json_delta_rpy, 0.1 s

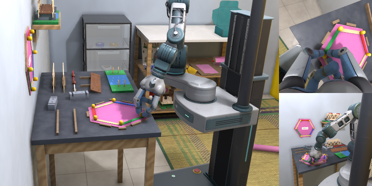R 389 79 814, 39 4 -92, 19 -98 3, 19, tips 0 -18 158, 20 0 157, 0 20 158, 24 0 98. Camera 903 1321 1442, -34 -86 -38, -93 35 4

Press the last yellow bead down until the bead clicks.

{"arm": {"position": {"x": -0.3, "y": 1.0, "z": -0.2}}}
